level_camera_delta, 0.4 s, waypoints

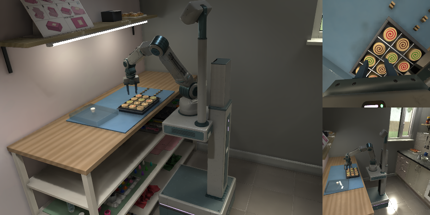R -248 669 1812, -2 100 7, 96 0 26, 46. Base. Camera 781, -2 40 91, 100 6 0

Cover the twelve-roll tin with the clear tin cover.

R374500414495493499500 B500500500
